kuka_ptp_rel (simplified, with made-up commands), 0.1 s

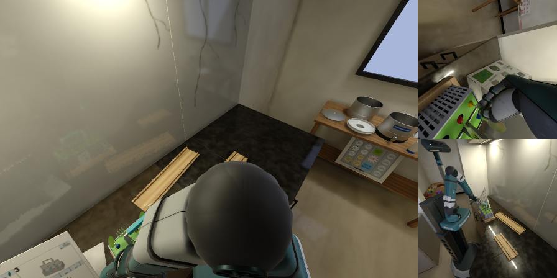R joints -80 17 139 -18 -60, 161 443 163, 57 23 -79, -56 81 -17, 0, tips 16 39 124, 23 55 126, 6 54 125. Torso joints 694. Base. Camera 22 165 820, 72 -7 -69, -10 -100 0

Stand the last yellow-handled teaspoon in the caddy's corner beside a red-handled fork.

PTP_REL {A1 -0.04, A2 0.19, A3 0.02, A4 -0.21, A5 0.03}
GRIP(0.0)
